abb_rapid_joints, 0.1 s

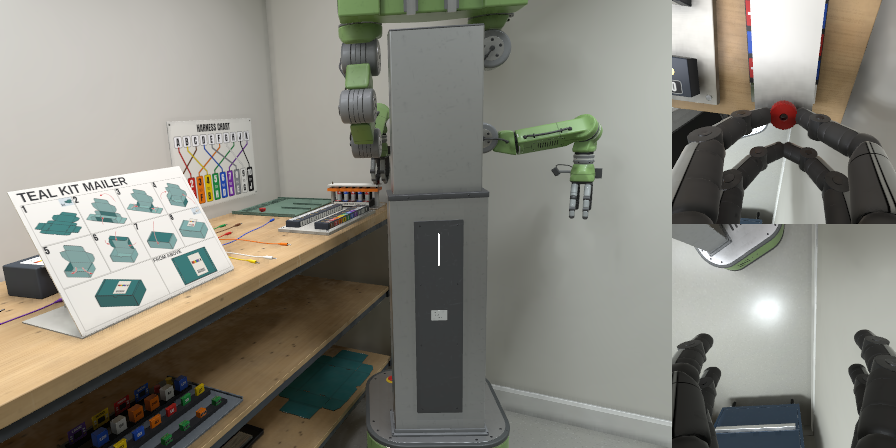R joints 98 -44 66 77 138 122 67, 40 -480 36, 0 0 -100, 89 -46 0, 126, tips 18 -74 147, 18 74 147, -18 74 147, -18 -74 147. L joints -10 -29 63 79 61 -149 -128, 413 137 110, 0 -1 -100, 95 -32 0, 18, tips 19 16 146, 18 -18 146, -18 -5 145, -18 5 145. Torso joints 815. Base. Camera -1508 200 370, 97 6 -22, 5 -100 -5
T_ROB_R: MoveAbsJ [98.2,-44.4,65.9,77.1,137.6,122.5,67.1], vmax, fine, tool0;
T_ROB_R: g_MoveTo 126.1;
T_ROB_R: Set_thumb [18.4,-73.8,146.7];
T_ROB_R: Set_index [18.4,73.7,146.7];
T_ROB_R: Set_middle [-18.4,73.7,146.7];
T_ROB_R: Set_ring [-18.4,-73.7,146.7];
T_ROB_L: MoveAbsJ [-10.0,-29.3,63.3,79.2,61.1,-148.6,-127.6], vmax, fine, tool0;
T_ROB_L: g_MoveTo 18.1;
T_ROB_L: Set_thumb [18.9,16.3,145.6];
T_ROB_L: Set_index [18.4,-17.9,145.8];
T_ROB_L: Set_middle [-18.4,-4.6,144.6];
T_ROB_L: Set_ring [-18.4,4.5,144.7];
Set_torso [814.9];
Set_base [0.0,0.0,0.0];

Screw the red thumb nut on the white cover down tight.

T_ROB_L: MoveAbsJ [-10.1,-29.5,62.9,80.0,60.7,-148.5,-128.7], vmax, fine, tool0;
T_ROB_L: g_MoveTo 3.6;
T_ROB_L: Set_thumb [19.0,8.4,142.6];
T_ROB_L: Set_index [18.4,-4.8,141.8];
T_ROB_L: Set_middle [-18.4,6.4,139.6];
T_ROB_L: Set_ring [-18.4,-6.5,139.7];
Set_base [-0.1,0.0,0.0];
